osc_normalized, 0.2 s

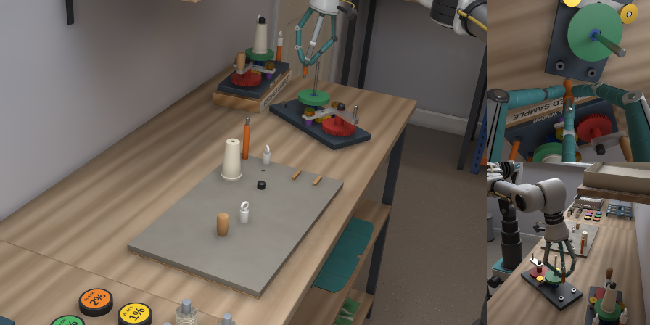R 638 -677 143, 20 3 -98, 68 71 16, 9, tips 0 -11 198, 9 5 199, -10 6 199. Base. Camera 60 949 746, 37 -80 -47, -89 -44 6

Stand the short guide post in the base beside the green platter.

[0.004, -0.015, -0.145, -0.009, -0.010, -0.023, 1.00, 0.000, 0.000, 0.000, 0.000, 0.000, 0.000, 0.000, 0.000, 0.000, 0.000, 0.000, 0.000]
